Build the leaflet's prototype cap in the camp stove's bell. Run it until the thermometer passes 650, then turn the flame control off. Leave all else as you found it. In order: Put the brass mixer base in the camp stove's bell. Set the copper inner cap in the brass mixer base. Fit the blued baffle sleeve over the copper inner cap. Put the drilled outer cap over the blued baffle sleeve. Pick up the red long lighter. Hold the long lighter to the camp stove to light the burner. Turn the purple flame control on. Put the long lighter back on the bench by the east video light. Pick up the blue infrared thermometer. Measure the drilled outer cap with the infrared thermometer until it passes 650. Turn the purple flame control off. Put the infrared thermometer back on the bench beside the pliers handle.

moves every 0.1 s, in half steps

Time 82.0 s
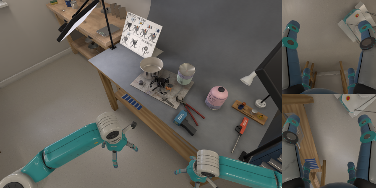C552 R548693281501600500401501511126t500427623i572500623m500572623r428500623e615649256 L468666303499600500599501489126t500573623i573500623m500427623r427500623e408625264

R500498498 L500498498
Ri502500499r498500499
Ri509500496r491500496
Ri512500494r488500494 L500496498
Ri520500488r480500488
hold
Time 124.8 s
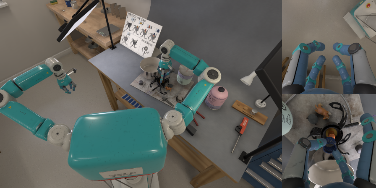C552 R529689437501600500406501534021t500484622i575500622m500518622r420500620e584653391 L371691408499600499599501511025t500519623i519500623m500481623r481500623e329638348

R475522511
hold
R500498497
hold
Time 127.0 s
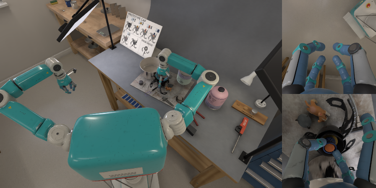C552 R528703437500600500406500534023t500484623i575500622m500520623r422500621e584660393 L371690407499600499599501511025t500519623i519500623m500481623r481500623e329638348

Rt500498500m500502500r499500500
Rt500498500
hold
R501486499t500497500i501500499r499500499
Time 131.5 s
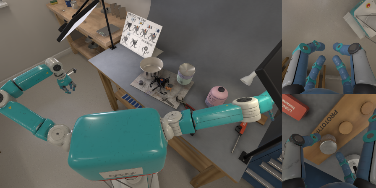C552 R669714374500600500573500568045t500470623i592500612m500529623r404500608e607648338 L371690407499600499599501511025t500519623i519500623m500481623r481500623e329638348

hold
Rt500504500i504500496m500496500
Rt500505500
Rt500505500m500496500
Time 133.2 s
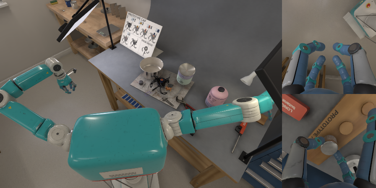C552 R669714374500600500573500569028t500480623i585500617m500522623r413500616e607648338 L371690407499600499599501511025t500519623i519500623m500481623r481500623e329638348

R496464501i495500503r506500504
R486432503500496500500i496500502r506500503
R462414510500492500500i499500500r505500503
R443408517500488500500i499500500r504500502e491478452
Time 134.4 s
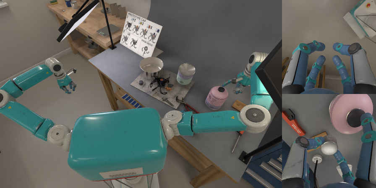C552 R627674388501600500536500593028t500480623i576500622m500522623r423500622e603639322 L371690407499600499599501511025t500519623i519500623m500481623r481500623e329638348

R394478538501450501500
R393484540501446501500
R394486541499444501500
R394490544499442501500
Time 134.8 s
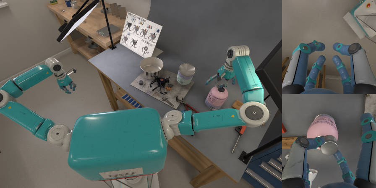C552 R603670397501600500497500600028t500480623i576500622m500522623r423500622e605640328 L371690407499600499599501511025t500519623i519500623m500481623r481500623e329638348

R395492545500440500500
R397494547501438501500
R397494550501438501500
R398496554500438500500
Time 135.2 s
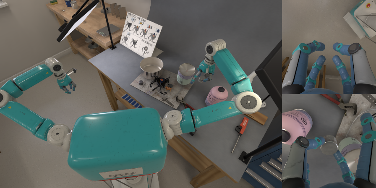C552 R580669408500600500452500588028t500480623i576500622m500522623r423500622e605642345 L371690407499600499599501511025t500519623i519500623m500481623r481500623e329638348

R400500555500438500500
R401504557500440500500e472510599
R403510555500446500500
R402516555501452501500
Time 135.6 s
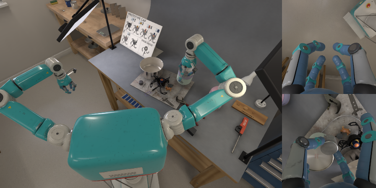C552 R558670420501600500418501558028t500480623i576500622m500522623r423500622e599645368 L371690407499600499599501511025t500519623i519500623m500481623r481500623e329638348

R405530555501460501500e453512584
R410540554501468501500e451506572
R414552547500480500500e452514565
R421562540500490500500e456524558
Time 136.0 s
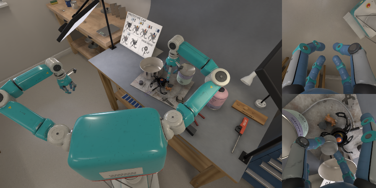C552 R538680432500600500407500536028t500480623i576500622m500522623r424500622e588648385 L371691407499600499599501511025t500519623i519500623m500481623r481500623e329638348

R438560531501496501500e466524542
R455548523
R476524510
hold
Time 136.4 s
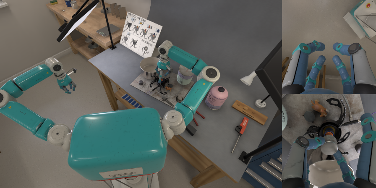C552 R527690438500600500406500534028t500480623i576500622m500522623r424500622e582652392 L371691408499600499599501511025t500519623i519500623m500481623r481500623e329638348

R500498497
hold
R501498499
R503506497
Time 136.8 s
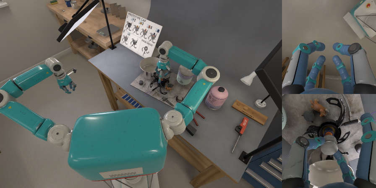C552 R527691438500600500406500534028t500480623i576500622m500522623r424500622e582652392 L371690408499600499599501511025t500519623i519500623m500481623r481500623e329638348

R501518496
R500524497
R501526499
R501528499
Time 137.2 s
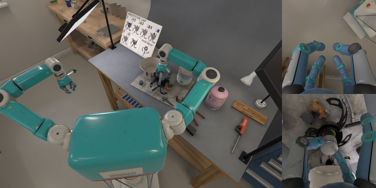C552 R528696438500600500406500534028t500480623i576500622m500522623r424500622e583655392 L371691408499600499599501511025t500519623i519500623m500481623r481500623e329638348

R500526497
R500520497
R501514499
R501510499
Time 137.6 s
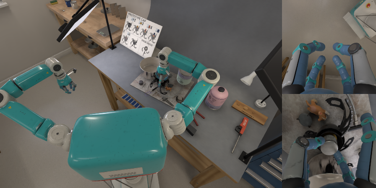C552 R528701437500600500406500534028t500480623i576500622m500522623r424500622e584657392 L371691407499600499599501511025t500519623i519500623m500481623r481500623e329638348

R500506497
R499502499
hold
hold
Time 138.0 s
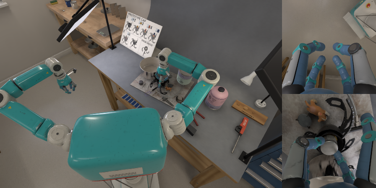C552 R528703437500600500406500534028t500480623i576500622m500522623r424500622e584657392 L371690407499600499599501511025t500519623i519500623m500481623r481500623e329638348

Rt500508497i499500500m500488495r501500500
Rt500503499i499500500m500496499
Rt500499500i501500500m500501500r499500500
Rt500498500i501500500m500502500r499500500
Rt500497500m500502500
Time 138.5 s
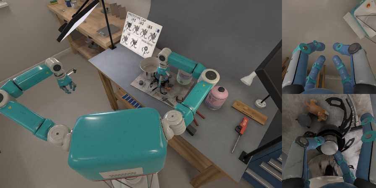C552 R528703437500600500406500534032t500479623i577500622m500524623r423500622e584657392 L371691407499600499599501511025t500519623i519500623m500481623r481500623e329638348

hold
Rt500498500
Rt500498500
R501494499
R501472499
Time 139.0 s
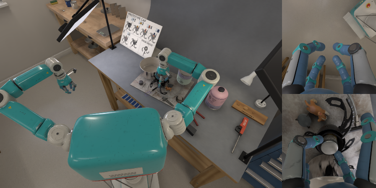C552 R528702437500600500406500534035t500476623i576500622m500525623r423500622e584657392 L371690407499600499599501511025t500519623i519500623m500481623r481500623e329638348

R500448494500504500500t500499500i503500498r497500498
R500440477500520500500i510500495r491500495
R501444462500538500500i512500493r486500492
R503462449499552499500i511500493m500501500r487500492
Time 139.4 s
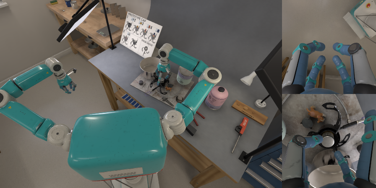C552 R528691433500600501412499548036t500475623i585500617m500525623r416500618e585652390 L371690408499600499599501511025t500519623i519500623m500481623r481500623e329638348

R501482442499560499500i506500495r490500493e521480473
R500490441499562501500t500499500i506500496r494500495e523478469
R501494439499564501500r496500496
R506494441497564500500i505500496r497500497
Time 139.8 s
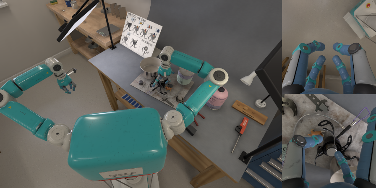C552 R528689422500600500438500579038t500475623i589500615m500526623r407500611e589648384 L371690407499600499599501511025t500519623i519500623m500481623r481500623e329638348

R507492442497562500500i505500496r497500497
R511492443500562500500i505500496
R515492445500564500500
R521492448499564501500
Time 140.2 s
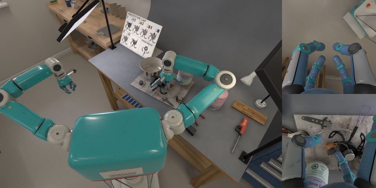C552 R530688408500600500488500599038t500474623i595500610m500526623r407500612e594645376 L371690407499600499599501511025t500519623i519500623m500481623r481500623e329638348

R525492449497562500500
R528492449499562499500
R531492452500562500500
R527492459499552501500
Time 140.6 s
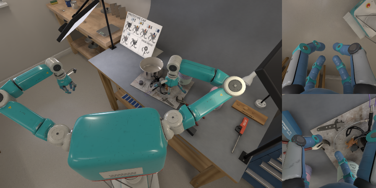C552 R536687398500600500535500594038t500474623i596500609m500526623r407500612e600643364 L371690407499600499599501511025t500519623i519500623m500481623r481500623e329638348

R521494467499540501500
R511496483500522500500
hold
R501498499
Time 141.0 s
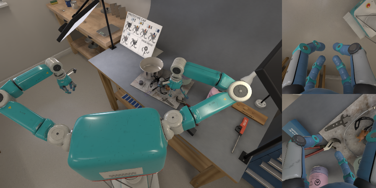C552 R539686393500600500552500586038t500474623i596500609m500526623r407500612e602643358 L371690407499600499599501511025t500519623i519500623m500481623r481500623e329638348

hold
Rr498500498
Rt500493503i497500502m500507502r501500501
Rt500481504i490500507m500522504r508500505
Rt500463503i482500512m500536503r515500509
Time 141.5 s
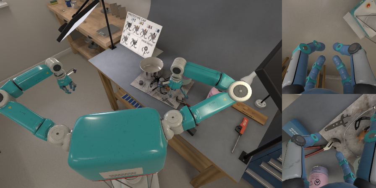C552 R539686393500600500551500586052t500467625i591500613m500532625r410500614e602643358 L371690407499600499599501511025t500519623i519500623m500481623r481500623e329638348

Rt500463498i482500510m500538498r517500509
Rt500474496i488500505m500529495
Rt500485496i495500501m500516496
hold
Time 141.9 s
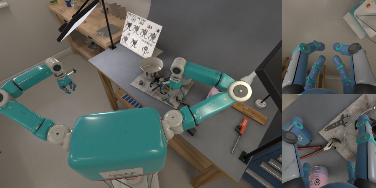C552 R539686393500600500551500586123t500432624i572500624m500568624r425500622e602643358 L371690407499600499599501511025t500519623i519500623m500481623r481500623e329638348

hold
Rt500500499
Rt500501500 B500500506
B501500517
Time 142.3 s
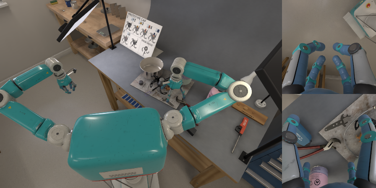C552 R539686394500600500551500586126t500427623i573500623m500573623r427500623e602643358 L371690407499600499599501511025t500519623i519500623m500481623r481500623e329638348

B502500532
R499496499 L499498496 B502501544
B503502553
R498498501 L499498498 B503504561
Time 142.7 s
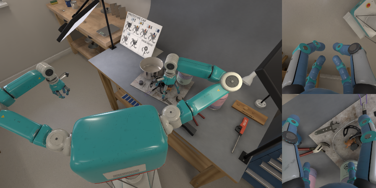C552 R530686403500600500540500591126t500427623i573500623m500573623r427500623e596643376 L361690396499600499597501523025t500519623i519500623m500481623r481500623e327638332

B504505568
R499498498 B504507571
B504509571
R500498500 L500498500 B504512571
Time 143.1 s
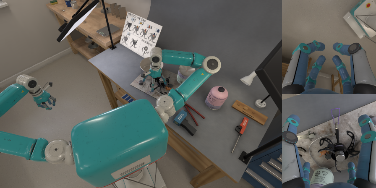C552 R509686418500600500519500598126t500427623i573500623m500573623r427500623e580643407 L347690373499600499590501545025t500519623i519500623m500481623r481500623e327638303

B503514564
B502516555
L502496499 B501519552
B500521546
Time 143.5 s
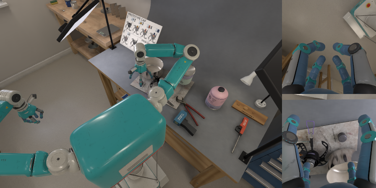C552 R488686429500600500498500600126t500427623i573500623m500573623r427500623e559643432 L338690351500600499579501562025t500519623i519500623m500481623r481500623e333638279

B499523536
B498524528
R502498498 B497526518
R503496495500500500500 B498527511
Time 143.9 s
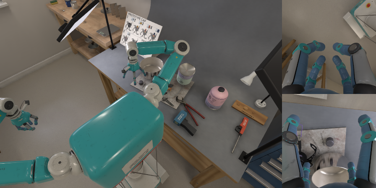C552 R478686432500600500490500600126t500427623i573500623m500573623r427500623e550643441 L335691343500600499573501568025t500519623i519500623m500481623r481500623e337638270

L504496497 B506527508
L500498500 B521528502
B532526486
L495502511 B532525480
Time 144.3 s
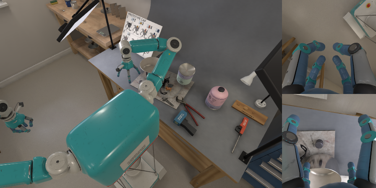C552 R467686438500600500485500599126t500427623i573500623m500573623r427500623e537643451 L328691342500600499570501572025t500519623i519500623m500481623r481500623e333638269

R504498502 B523524479
R509494491 L507492491 B510525476
B502525469
B501523476
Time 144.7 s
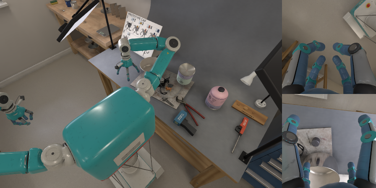C552 R468686441500600500490500600126t500427623i573500623m500573623r427500623e539643450 L325690352500600499573501568025t500519623i519500623m500481623r481500623e326638279

B501522474
B501522459
R506496499 B501520453
L502496502 B501519446
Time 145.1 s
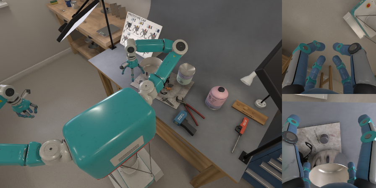C552 R476686439500600500498500600126t500427623i573500623m500573623r427500623e550643441 L326690362500600499579501562025t500519623i519500623m500481623r481500623e320638292

R500498500 B502517436
B502516429
L501498502 B501514422
R502498499 B501512420
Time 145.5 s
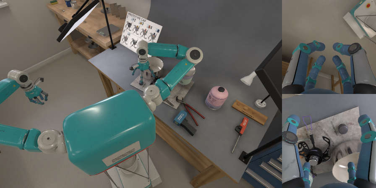C552 R497686432500600500520500598126t500427623i573500623m500573623r427500623e568643419 L333690390500600499590501543025t500519623i519500623m500481623r481500623e313638320

R502498499 B502509421
L500498500 B502507419
B502505418
B502502421
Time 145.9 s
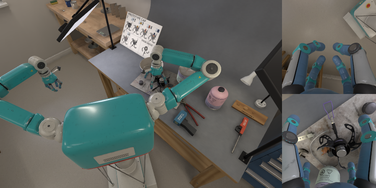C552 R516686419500600500542500591126t500427623i573500623m500573623r427500623e582643391 L348690416499600499598501522025t500519623i519500623m500481623r481500623e312638352

B502500426
B502498431
B503495438
R500498500 B503493447
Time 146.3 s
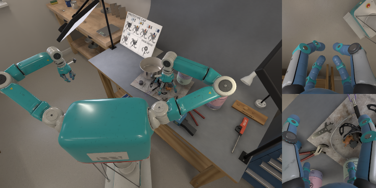C552 R531686404500600500559500580126t500427623i573500623m500573623r427500623e590643363 L365690435499600499600501501025t500519623i519500623m500481623r481500623e317638381

B503492457
L500498497 B503490467
B502489479
R499498502 L498498499 B500488490
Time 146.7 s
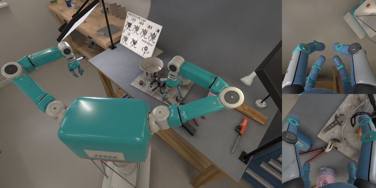C552 R537686397500600500568500574126t500427623i573500623m500573623r427500623e591643349 L375691445499600499600501491025t500519623i519500623m500481623r481500623e322638396

R497496501
R498496496 L497496493
hold
L500498500
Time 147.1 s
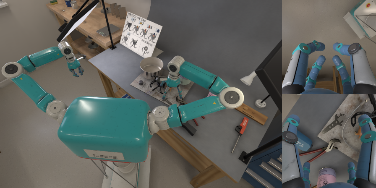C552 R537686397500600500568500573126t500427623i573500623m500573623r427500623e591643349 L375691445499600500600501490025t500519623i519500623m500481623r481500623e322638396

hold
hold
R529504478t500508500i492500500m500492500r508500500 B500500500
R559510460t500512500i487500500m500488500r513500500
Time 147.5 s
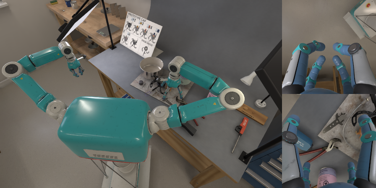C552 R539687395500600500568500573126t500429623i571500623m500571624r429500623e591643345 L375691446499600499600501490025t500519623i519500623m500481623r481500623e322638396

R580514442t500511500m500489500r512500500
R590516434t500501501i497500501m500498501r503500501
R594518432t500505501i492500502m500492502r508500502
R594518435501500498500t500500499i499500500m500498500r501500500e455504374
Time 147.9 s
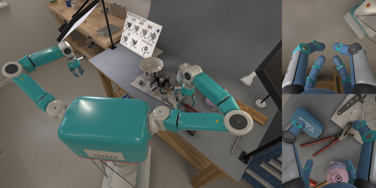C552 R558691382499600500568501573110t500438624i561500624m500562625r439500624e587642315 L375690445499600499600501490025t500519623i519500623m500481623r481500623e322638397

R597518434t500501499m500499499e452512393
R599516435t500499499i504500499m500504498r497500499e454512413
R601516444t500504501i494500500m500496500r506500500e461508435
R605516456501500498500t500501500i500500499m500500499r500500499e475504462
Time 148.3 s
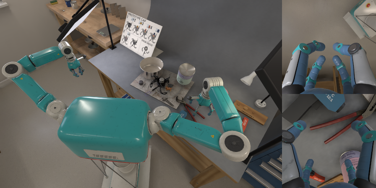C552 R580695368499600500568500573107t500440623i559500624m500560624r441500624e577644295 L375690445499600500600501490025t500519623i519500623m500481623r481500623e322638396

R612516467t500504500i494500500m500495500r506500500e490504486
R615516477t500499499i503500499m500502499r497500499e504502505
R616514482i503500500r497500500e514502519
R615514484e521502526
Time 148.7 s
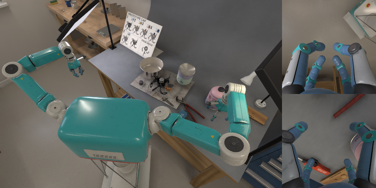C552 R605699362499600500568500573103t500441623i558500623m500558623r442500623e577645295 L375690445499600500600501490025t500519623i519500623m500481623r481500623e322638396

R615514484t500499500e524502532
R617514485e528500542
R616514487e531506548
R611512486499502497500
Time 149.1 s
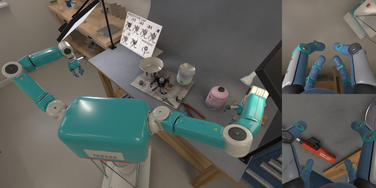C552 R631703358499600500568501573106t500440623i559500623m500560623r440500623e583646304 L375690445499600500600501490025t500519623i519500623m500481623r481500623e322638396

R596510488
R572508492501500498500
R540502497
hold
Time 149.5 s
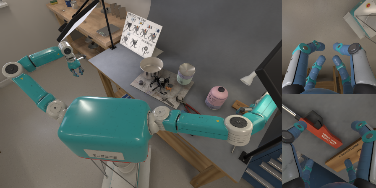C552 R646705356499600500569501573106t500440623i559500623m500560623r440500623e588647314 L376690445499600500600501490025t500519623i519500623m500481623r481500623e322638396

hold
hold
R500498500
hold
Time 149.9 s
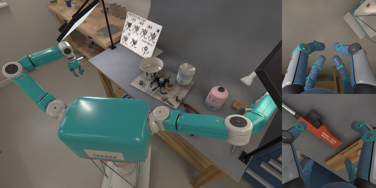C552 R647705356500600500569500573106t500440623i560500623m500560623r440500623e588647314 L375690445499600500600501490025t500519623i519500623m500481623r481500623e322638396

R500498500
R501498503
hold
hold
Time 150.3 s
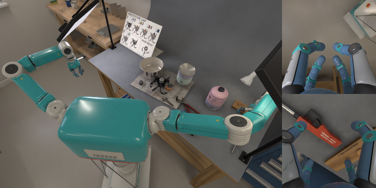C552 R647705356500600500569500573106t500440623i560500623m500560623r440500623e588647314 L375690445499600500600501490025t500519623i519500623m500481623r481500623e322638396

hold
R499518497
R498536496
R498544496501498498500
